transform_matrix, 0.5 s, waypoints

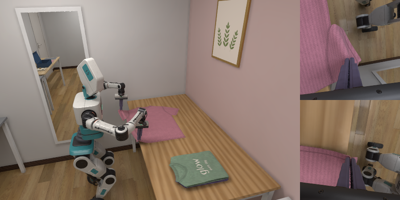R 427 -216 53, -15 0 -99, -99 0 15, 4. L 326 295 98, -11 0 -99, -99 0 11, 1. Base. Camera 237 -1546 1050, 20 88 -43, 97 -23 -3
right matrix: 0.002 -0.989 -0.148 0.427 -1.000 -0.002 0.002 -0.216 -0.002 0.148 -0.989 0.053; gripper: 0.004
left matrix: 0.001 -0.994 -0.109 0.326 -1.000 -0.001 0.000 0.295 0.000 0.109 -0.994 0.098; gripper: 0.001
base: 0.000 0.000 0.000

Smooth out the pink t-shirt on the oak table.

right matrix: 0.002 -0.958 -0.286 0.439 -1.000 -0.002 0.000 -0.216 0.000 0.286 -0.958 0.054; gripper: 0.005
left matrix: 0.002 -0.977 -0.213 0.376 -1.000 -0.002 0.003 0.294 -0.003 0.213 -0.977 0.142; gripper: 0.002
